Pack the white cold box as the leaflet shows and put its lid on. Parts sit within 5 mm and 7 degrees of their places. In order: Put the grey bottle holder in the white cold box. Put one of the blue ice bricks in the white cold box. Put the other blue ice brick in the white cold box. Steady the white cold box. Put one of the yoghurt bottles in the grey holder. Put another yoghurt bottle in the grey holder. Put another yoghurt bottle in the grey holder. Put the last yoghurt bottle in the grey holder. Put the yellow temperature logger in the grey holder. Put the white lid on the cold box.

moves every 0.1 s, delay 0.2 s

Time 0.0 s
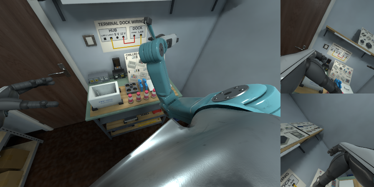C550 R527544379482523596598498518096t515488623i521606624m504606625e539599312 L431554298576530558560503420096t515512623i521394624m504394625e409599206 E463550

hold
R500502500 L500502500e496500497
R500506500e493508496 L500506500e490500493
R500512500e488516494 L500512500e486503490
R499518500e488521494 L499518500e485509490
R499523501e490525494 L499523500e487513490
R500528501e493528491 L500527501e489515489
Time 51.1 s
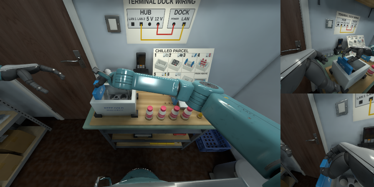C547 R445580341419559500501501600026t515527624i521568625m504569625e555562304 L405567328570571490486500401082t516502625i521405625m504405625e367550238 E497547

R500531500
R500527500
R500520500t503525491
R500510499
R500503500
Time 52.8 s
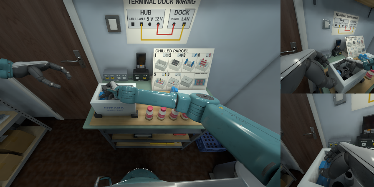C547 R449596341419559500501501600032t515525624i521571625m504571625e558571301 L418565330570571491487500401050t515486625i521421625m504421626e368552243 E497547

R553485501500497497500t501499500e551481497 L553506509500499500500t500499500i500501501m499500500
R554487501500496498500e552479493 L552507509500498500500
R554488502500496498500e552478489 L552508509i500499500m500499500
R555489502500496498500e548477486 L553509509500498500500
R555489502500496497500 L553509509
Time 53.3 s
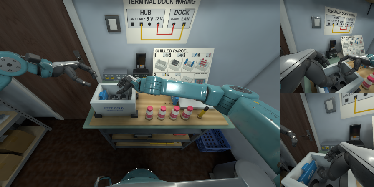C547 R475588342422562497496500600040t515519624i521574625m504574625e584562300 L446568335569572493490500401046t515484624i521423626m504423625e375559256 E497547

R555490501500496497500 L552509509501498500500
R555490501501496498500 L552509509
R555491501501497498500 L552510509500498500500
R555492502500497497500e533475472 L552510509
R554493502500496497500 L552511509500498501500
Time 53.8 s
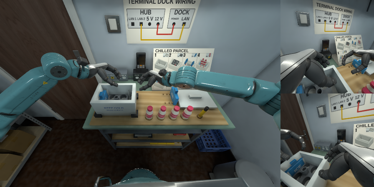C547 R504582343425565493490500599040t515520624i521574625m504574625e609550290 L475572340569572495493500400046t515484625i521422625m504423625e389567273 E497547

R554493502500496498500 L551512509
R555494501500497498500 L552511509501498500500
R555495501500497497500 L552512509
R555495501500496497500 L551512509500498500500
R554496501500496497500 L551512509
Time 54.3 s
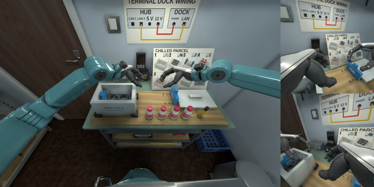C547 R534578343428568489485499599040t515520624i521574625m504574625e624542273 L503578345569572497495500400046t515484625i521422625m504423625e410572287 E497547

R554497501500496498500 L551513509501498501500e543495512
R555498501500496498500 L551514509e543492510
R555500501501496497500 L551515509500498500500e546493506
R554503502501496497500 L550516508500498500500e545488505
R551506502500497498500 L546516508e540479506
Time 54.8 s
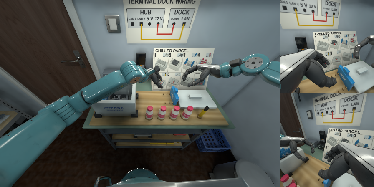C547 R564576344432572485478500598040t515520624i521574625m504574625e631542261 L531585350568573499498500400046t515484625i521422625m504423625e434571294 E497547

R545509501500498498500 L540516508e537477505
R532512501 L530514507500499500500e530482501
R519514500500499499500 L519512505e522488499
R508510500 L509508503e511492500
R502505500 Le503495501
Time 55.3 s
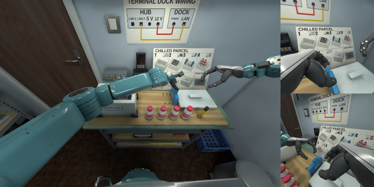C547 R589580345435574483474500597040t515520624i521574625m504574625e632543259 L554593354568573500500500400046t515484625i521422625m504423625e456561296 E497547

L499501501
hold
hold
hold
L500509502500499500500e502500499
L500518503e504500499
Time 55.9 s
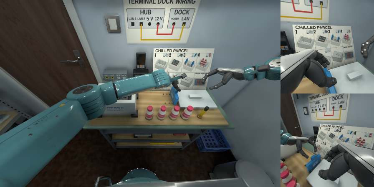C547 R591583345436574482473500596040t515520624i521574625m504574625e631543259 L557595355568573500500500400046t515484625i521422625m504423625e459559296 E497547

L501520502e504503498
L500516501e503506497
L500509500e502505498
Le500502499
hold
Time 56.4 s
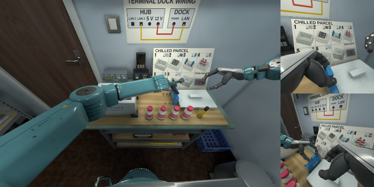C547 R591583345436574482473500596040t515520624i521574625m504574625e631543259 L557603356568573500501500400046t515484625i521422625m504423625e460560295 E497547

hold
L500500500t500494500i500506500m500505500
Lt500488500i500511500m500511500
Lt500495499i500502500m500501500
Lt501487497i500507498m500504499
Lt500497500i500501500m500501500
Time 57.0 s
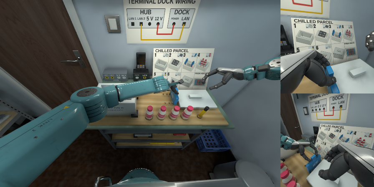C547 R591583345436574482473500596040t515520624i521574625m504574625e631543259 L557604356568573501501500400036t515479625i521428625m504427625e461561295 E497547

Lt500502500i501500500m499500500
Lt501493498i500506499m500502499
Lt502482495i500513497m500505498
Lt502477493i499516496m501508498
hold
L500495500t502477493i499517495m500508498
L499486500
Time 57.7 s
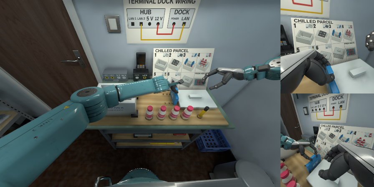C547 R591583345436574482473500596040t515520624i521574625m504574625e631543259 L557604356568573501501500400027t515473623i521431625m504430624e461561295 E497547

L492475499
L479468496
L466466494
L459467492
R500500500 L455468491
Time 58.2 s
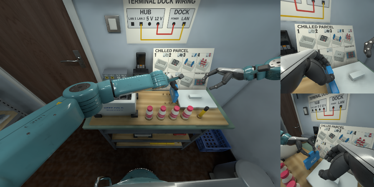C547 R591583345436574482473500596040t515520624i521574625m504574625e631543259 L552595355568573501501500400026t515473624i521432625m504431625e454557298 E497547

L453470490
L452472490
L451474490
L450476491
L449478490
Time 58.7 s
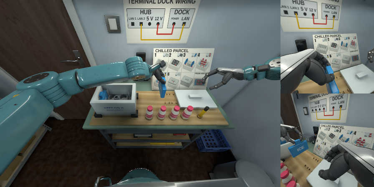C547 R591583345436574482473500596040t515520624i521574625m504574625e631543259 L529578350568573501501500400026t515473624i521432625m504431625e428549299 E497547

L448479490
L447482490e453486477
L449487491
L454493491
L463501493
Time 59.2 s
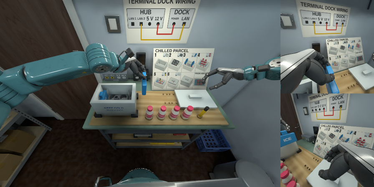C547 R591583345436574482473500596040t515520624i521574625m504574625e631543259 L501567345568573501501500400026t515473624i521432625m504431625e402543291 E497547

L475509495
L486511497
L495508500
L499504500
hold
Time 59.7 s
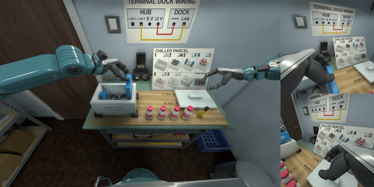C547 R591583345436574482473500596040t515520624i521574625m504574625e631543259 L484568341568573501501500400026t515473624i521432625m504431625e389543280 E497547

hold
hold
L500504501
L500509501499499500500
L500512501
L501513501
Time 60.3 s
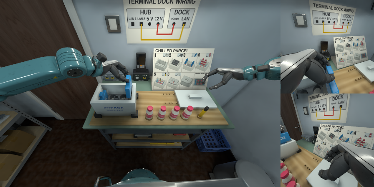C547 R591583345436574482473500596040t515520624i521574625m504574625e631543259 L484570341568573501501500400026t515473624i521432625m504431625e388544280 E497547

L501520500
L500527500
L500531500
L500532500
L500532500
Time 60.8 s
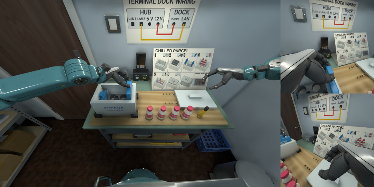C547 R591583345436574482473500596040t515520624i521574625m504574625e631543259 L484580342568573500502499400026t515473624i521432625m504431625e389549280 E497547

L500531500e502513498
L500526500
L500519500
L500511499
hold
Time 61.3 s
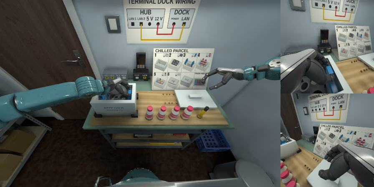C547 R591583345436574482473500596040t515520624i521574625m504574625e631543259 L484596342568573500502499400026t515473624i521432625m504431625e390557279 E497547

hold
hold
R496491499501499499500t500499500i500501500 Lt501488497i500508498m500504499
R491482497502498497500 Lt499500500i500500501m500501500
R480479493505495494500 L500500500t500501500i500499500m500499500
